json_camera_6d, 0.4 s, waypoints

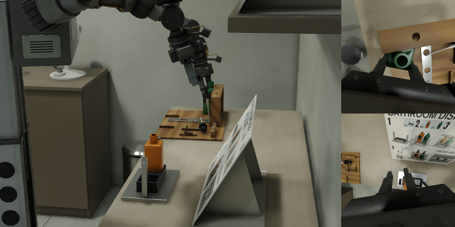R 70 -104 1753, 31 90 31, 15 28 -95, 30. L 163 -93 2468, 25 96 14, -51 25 -82, 51. Camera 733, -1 -96 -29
{"right": {"position": [0.070, -0.104, 1.753], "rotation": [0.938, -0.343, 0.043, 0.146, 0.281, -0.949], "gripper": 0.030}, "left": {"position": [0.163, -0.093, 2.468], "rotation": [0.822, -0.127, -0.555, -0.513, 0.255, -0.819], "gripper": 0.051}}

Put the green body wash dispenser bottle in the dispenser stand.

{"right": {"position": [0.072, -0.105, 1.757], "rotation": [0.938, -0.345, 0.048, 0.151, 0.280, -0.948], "gripper": 0.030}, "left": {"position": [0.168, -0.092, 2.462], "rotation": [0.817, -0.137, -0.560, -0.517, 0.254, -0.817], "gripper": 0.042}}
